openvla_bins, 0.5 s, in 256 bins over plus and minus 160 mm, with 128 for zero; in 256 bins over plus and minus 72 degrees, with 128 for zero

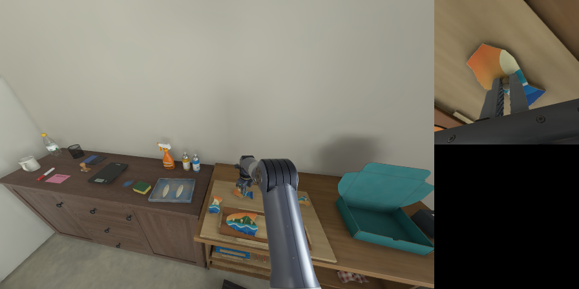R 157 281 865, 0 85 53, 66 -40 64, 11. Base. Camera 732, 0 -85 -52

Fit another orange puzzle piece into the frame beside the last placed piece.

129 112 115 128 131 130 0 128 128 128
